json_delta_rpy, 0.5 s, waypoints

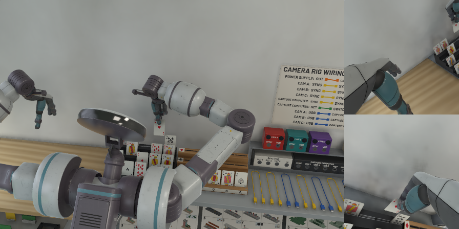R 745 -41 238, -5 -7 -100, 99 -16 -4, 0, tips 21 49 154, 25 66 155, 9 54 87. L 490 450 305, 0 0 -100, -100 0 0, 119, tips 21 14 152, 30 -130 154, 6 -130 154. Camera -953 -417 1117, 89 16 -44, 20 -98 4

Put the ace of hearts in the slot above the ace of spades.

{"right": {"position": {"x": 10.7, "y": -77.3, "z": 58.4}, "rotation": {"roll": 0.1, "pitch": 1.1, "yaw": 0.0}, "thumb": {"thumb_x": 1.3, "thumb_y": 4.4, "thumb_z": -1.0}, "index": {"index_x": 1.2, "index_y": -4.2, "index_z": -0.8}, "middle": {"middle_x": 0.0, "middle_y": 0.0, "middle_z": 0.4}}, "left": {"position": {"x": 0.0, "y": -0.1, "z": 0.0}}}
